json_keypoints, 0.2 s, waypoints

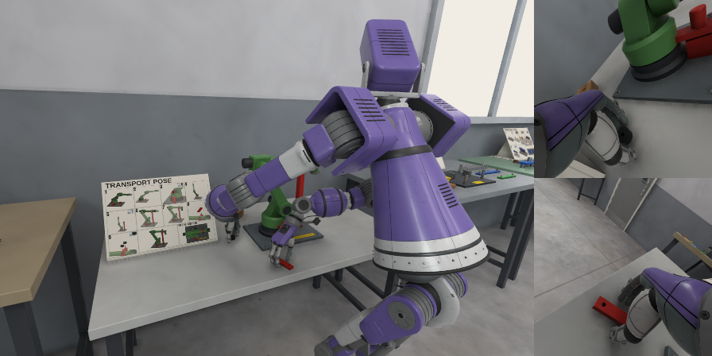R 311 151 16, -1 4 -100, -17 98 4, 45, tips 15 16 125, 24 76 125, 7 76 125, -10 40 66. L 568 233 16, 2 -2 -100, -63 78 -3, 44, tips 15 -17 124, 24 -76 126, 6 -76 125, -10 -40 66. Base. Camera -410 723 614, 79 -54 -29, -55 -83 4
{"right": {"points": [312.7, 146.3, 135.9, 317.1, 119.1, 14.6, 305.9, 183.3, 17.4], "thumb": [15.1, 16.0, 124.7], "index": [24.1, 76.3, 125.4], "middle": [6.7, 76.2, 125.0], "ring": [-9.9, 39.9, 65.6]}, "left": {"points": [565.3, 236.3, 135.5, 547.5, 258.2, 14.6, 587.6, 208.5, 16.6], "thumb": [14.7, -17.4, 124.4], "index": [23.9, -76.3, 125.5], "middle": [6.4, -76.3, 125.0], "ring": [-9.8, -40.1, 66.0]}, "base": [0.0, 0.0, 0.000]}

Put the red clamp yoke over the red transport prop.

{"right": {"points": [312.6, 145.3, 130.8, 316.4, 121.5, 9.7, 306.4, 178.9, 12.1], "thumb": [15.1, 21.0, 124.6], "index": [24.1, 72.3, 125.4], "middle": [6.7, 72.7, 125.0], "ring": [-9.9, 40.0, 65.2]}, "left": {"points": [565.3, 237.0, 134.4, 550.0, 255.8, 13.5, 585.6, 211.8, 15.4], "thumb": [14.7, -23.4, 124.4], "index": [23.9, -70.2, 125.5], "middle": [6.4, -71.3, 125.0], "ring": [-9.8, -40.4, 65.8]}}
